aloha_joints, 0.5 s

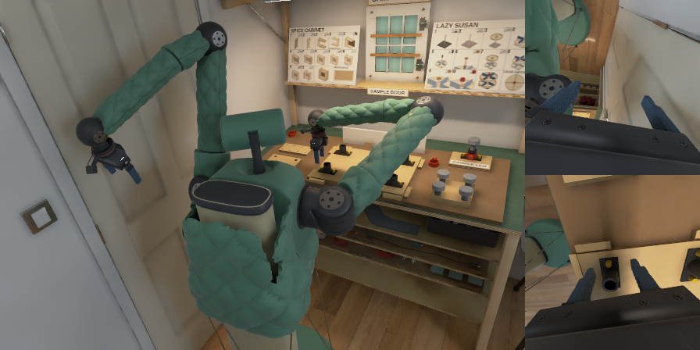R joints 110 28 -108 112 -76 77 -10, 670 8 103, 0 0 -100, 100 -1 0, 63. L joints 157 -3 24 134 20 84 13, -121 424 427, 33 12 -94, 6 99 15, 110. Torso joints 574. Base. Camera -826 -529 991, 74 44 -51, 43 -89 -14
[2.747, -0.057, 0.419, 2.347, 0.349, 1.462, 0.222, 1.00, 1.921, 0.487, -1.877, 1.947, -1.331, 1.335, -0.173, 0.57, 0.574, 0.000, 0.000, 0.000]

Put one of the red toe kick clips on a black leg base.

[2.748, -0.057, 0.419, 2.347, 0.349, 1.461, 0.221, 1.00, 1.862, 0.322, -1.829, 1.657, -1.311, 1.389, -0.638, 0.57, 0.574, 0.000, 0.000, 0.000]
